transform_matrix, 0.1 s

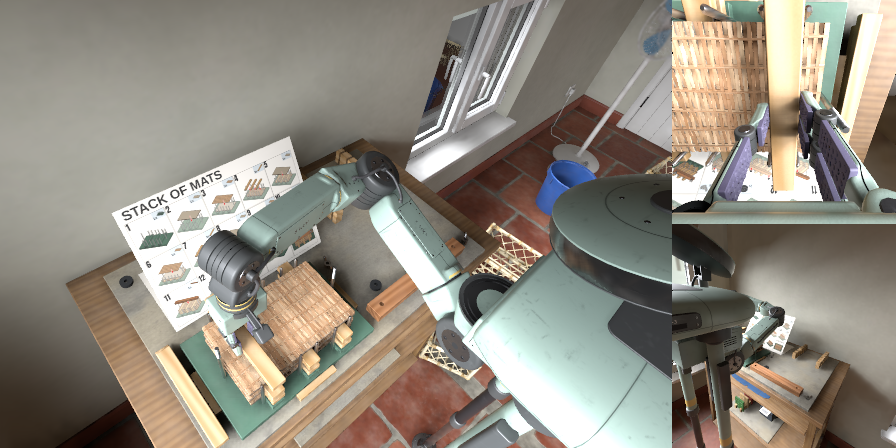R 509 344 159, 0 0 -100, 0 100 0, 29. Base. Camera 193 493 891, 43 -49 -76, -66 -74 11
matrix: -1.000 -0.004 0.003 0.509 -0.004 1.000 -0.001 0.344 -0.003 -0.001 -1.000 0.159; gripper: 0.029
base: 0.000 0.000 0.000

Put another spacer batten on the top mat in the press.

matrix: -1.000 -0.004 0.003 0.509 -0.004 1.000 -0.001 0.344 -0.003 -0.001 -1.000 0.147; gripper: 0.000
